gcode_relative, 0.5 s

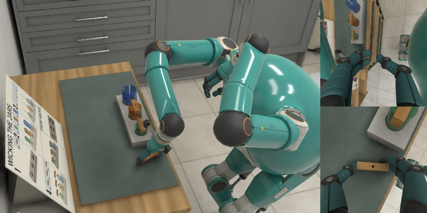R 480 42 29, 16 -41 -90, -88 -47 6, 72, tips 0 -47 146, 12 41 147, -12 42 147. L 266 30 249, 34 -31 -89, -93 1 -36, 12, tips 0 15 145, 12 -14 147, -12 -15 147. Camera 784 960 1040, -26 -73 -64, -95 31 4

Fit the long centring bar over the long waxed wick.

T1 G91 G1 X-1.0 Y-14.4 Z46.1 A0.0 B0.0 C8.0 S50.5
T1 M100 (thumb) 0.0 3.1 0.2
T1 M100 (index) 0.0 -4.7 -0.4
T1 M100 (middle) 0.0 -5.3 -0.6
T2 G91 G1 X0.0 Y0.0 Z0.0 A0.0 B0.0 C0.0 S11.5
